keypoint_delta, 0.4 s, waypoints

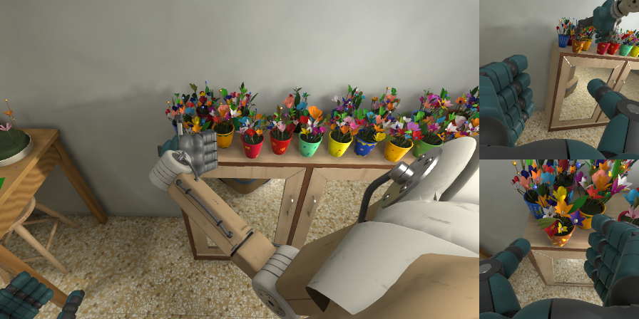R -152 559 630, 0 49 87, 100 -1 1, 93, tips 0 -61 180, 43 58 184, 14 58 184, -14 58 184, -43 58 184. L -413 622 201, 24 3 97, 96 -16 -23, 91, tips 0 60 180, 43 -57 184, 14 -57 184, -14 -57 184, -43 -57 184. Camera 1554, 0 70 72, 100 0 0

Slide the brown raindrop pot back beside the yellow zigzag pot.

R538456471474501485481501510t500500500i500501500m500501500r500500500l500500500 L501499500503501498495502500t500501500i500500500m500500500r500500500l500500500
